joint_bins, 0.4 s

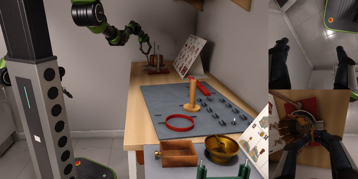R joints -14 60 44 -50 -92 -119, 773 -167 1027, -5 -23 -97, -53 83 -17, 3, tips 0 -11 145, 12 9 147, -12 10 146. L joints 0 -43 129 0 -108 0, 191 221 746, 30 0 -95, -95 0 -30, 126, tips 0 75 145, 12 -74 147, -12 -74 147. Torso joints 601. Base. Camera -684 -927 1339, 80 49 -36, 51 -86 -4

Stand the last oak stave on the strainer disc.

127 132 118 124 127 134 1 128 128 128 128 128 128 128 128 128 128 128 128 128 128 128 255 128 128 128 128 128 128 128 128 128 128 128 128 128
